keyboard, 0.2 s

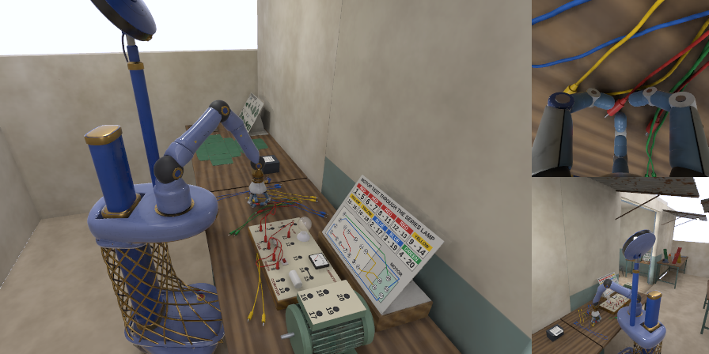R -39 905 1343, -1 100 1, 32 2 -95, 25, tips 0 -18 129, 19 11 133, -19 11 133. Base. Camera 909, 0 48 88, 100 -1 0

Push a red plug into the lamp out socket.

> f1 s1 z6 thumb 0 -3 2
